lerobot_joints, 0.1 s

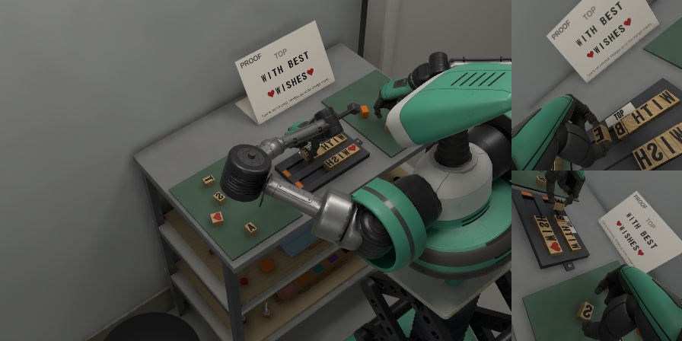R joints 85 87 -82 133 75 -50 17, 428 -226 908, 0 1 -100, 84 54 0, 29, tips 15 16 124, 15 77 125, 6 44 74, -10 40 66, -21 39 60. L joints 118 35 -114 121 59 -69 94, 476 44 911, -1 0 -100, -100 2 1, 12, tips 15 -28 124, 15 -66 125, 6 -44 63, -10 -42 56, -22 -42 51. Torso joints 219. Base. Camera -522 901 2315, 55 -38 -75, -61 -79 -5
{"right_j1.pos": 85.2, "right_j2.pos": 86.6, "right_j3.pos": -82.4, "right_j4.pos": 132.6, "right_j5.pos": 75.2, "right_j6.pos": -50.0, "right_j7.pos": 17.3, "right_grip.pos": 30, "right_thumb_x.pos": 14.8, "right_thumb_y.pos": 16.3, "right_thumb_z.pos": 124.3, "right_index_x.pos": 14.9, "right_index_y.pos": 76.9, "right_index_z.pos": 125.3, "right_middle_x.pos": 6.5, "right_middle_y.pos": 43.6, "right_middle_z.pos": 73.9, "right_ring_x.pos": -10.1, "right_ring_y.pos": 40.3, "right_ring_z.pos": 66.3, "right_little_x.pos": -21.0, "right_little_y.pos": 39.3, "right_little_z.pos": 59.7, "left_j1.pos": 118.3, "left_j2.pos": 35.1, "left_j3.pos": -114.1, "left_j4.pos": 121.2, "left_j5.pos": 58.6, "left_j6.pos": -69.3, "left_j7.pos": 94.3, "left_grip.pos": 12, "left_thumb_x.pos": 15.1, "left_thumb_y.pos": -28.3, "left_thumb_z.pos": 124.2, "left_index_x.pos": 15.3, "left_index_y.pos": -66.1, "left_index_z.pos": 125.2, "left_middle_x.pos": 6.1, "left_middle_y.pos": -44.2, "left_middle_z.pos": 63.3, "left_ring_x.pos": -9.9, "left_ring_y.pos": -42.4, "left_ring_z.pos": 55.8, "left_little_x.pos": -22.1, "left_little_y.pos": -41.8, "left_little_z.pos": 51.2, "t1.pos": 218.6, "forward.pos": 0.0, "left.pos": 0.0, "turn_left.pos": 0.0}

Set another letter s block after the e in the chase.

{"right_j1.pos": 84.9, "right_j2.pos": 87.3, "right_j3.pos": -82.5, "right_j4.pos": 131.9, "right_j5.pos": 76.8, "right_j6.pos": -49.4, "right_j7.pos": 14.7, "right_grip.pos": 31, "right_thumb_x.pos": 14.6, "right_thumb_y.pos": 16.1, "right_thumb_z.pos": 124.3, "right_index_x.pos": 14.6, "right_index_y.pos": 77.2, "right_index_z.pos": 125.3, "right_middle_x.pos": 6.5, "right_middle_y.pos": 43.9, "right_middle_z.pos": 73.2, "right_ring_x.pos": -10.3, "right_ring_y.pos": 40.6, "right_ring_z.pos": 65.7, "right_little_x.pos": -20.7, "right_little_y.pos": 39.4, "right_little_z.pos": 59.9, "left_j1.pos": 117.9, "left_j2.pos": 34.3, "left_j3.pos": -113.9, "left_j4.pos": 120.8, "left_j5.pos": 58.0, "left_j6.pos": -70.0, "left_j7.pos": 95.9, "left_grip.pos": 0, "left_thumb_x.pos": 16.1, "left_thumb_y.pos": -42.0, "left_thumb_z.pos": 120.7, "left_index_x.pos": 17.2, "left_index_y.pos": -52.7, "left_index_z.pos": 121.7, "left_middle_x.pos": 6.1, "left_middle_y.pos": -44.3, "left_middle_z.pos": 63.4, "left_ring_x.pos": -10.0, "left_ring_y.pos": -42.6, "left_ring_z.pos": 55.4, "left_little_x.pos": -21.5, "left_little_y.pos": -41.0, "left_little_z.pos": 51.5, "t1.pos": 218.6, "forward.pos": 0.1, "left.pos": 0.1, "turn_left.pos": 0.0}
